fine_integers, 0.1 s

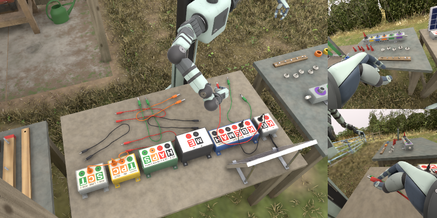R 374 -322 172, -67 54 -51, 63 78 1, 2, tips 15 29 104, 13 49 106, 6 38 53, -9 36 47. L 346 374 252, 6 -54 -84, -99 -12 0, 14, tips 13 -20 104, 13 -58 105, 6 -37 62, -9 -34 55. Base. Camera 761 -1199 1238, -39 43 -81, 74 67 0
37402,-32203,17177,-7033,-20155,-4102,176,1452,2876,10433,1320,4865,10568,567,3760,5310,-853,3608,4720,34595,37399,25181,20229,-17835,5928,1446,1275,-2047,10438,1306,-5829,10540,554,-3675,6213,-865,-3370,5512,0,0,0

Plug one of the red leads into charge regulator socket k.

38522,-31515,22026,-7791,-18841,-5121,0,1493,4071,10034,1513,3609,10089,564,3757,5294,-850,3570,4749,34589,37398,25183,20225,-17834,5949,1395,1272,-2057,10438,1299,-5809,10540,473,-3673,6180,-867,-3369,5522,2,5,1
